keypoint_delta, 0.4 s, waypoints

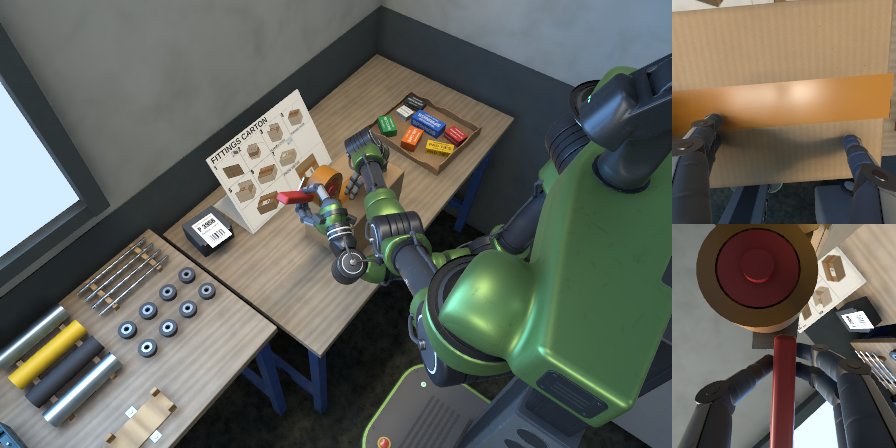R -74 991 786, -58 27 77, -28 82 -50, 16, tips 0 -17 145, 12 18 146, -12 15 146. L 103 1145 974, -10 99 10, 73 1 68, 126, tips 0 74 146, 12 -74 147, -12 -75 146. Base. Camera 1368, 0 82 58, 100 -1 0

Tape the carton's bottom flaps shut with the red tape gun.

R491506490493521489499494501t500527487i500475489m500480492 L501507498498501500498499500t500501500i500501500m500502501 B500500500
